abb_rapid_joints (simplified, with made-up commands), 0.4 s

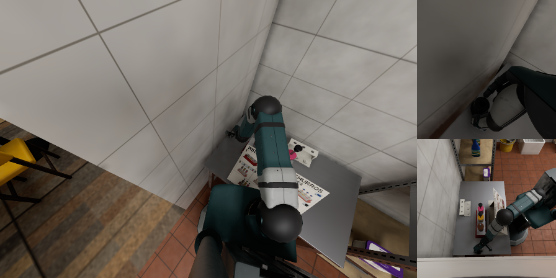R joints -13 70 100 -31 31, 609 155 27, 7 34 -94, 98 -20 0, 25, tips 15 19 124, 15 75 125, 6 43 74. Torso joints 755. Base. Camera 5 189 931, 49 12 -86, 24 -97 0
MoveAbsJ [-12.7,70.0,99.8,-31.4,31.2], v10, fine, tool0;
g_MoveTo 25.2;
Set_thumb [15.0,18.8,124.4];
Set_index [15.5,74.5,125.2];
Set_middle [6.4,43.4,73.9];
Set_torso [755.2];
Set_base [0.0,0.0,0.0];

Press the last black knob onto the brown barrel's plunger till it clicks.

MoveAbsJ [-12.7,70.6,99.4,-31.6,31.3], v10, fine, tool0;
g_MoveTo 19.6;
Set_thumb [15.0,23.8,124.4];
Set_index [15.5,70.5,125.2];
Set_middle [6.6,43.4,74.6];
Set_base [0.2,0.0,0.0];
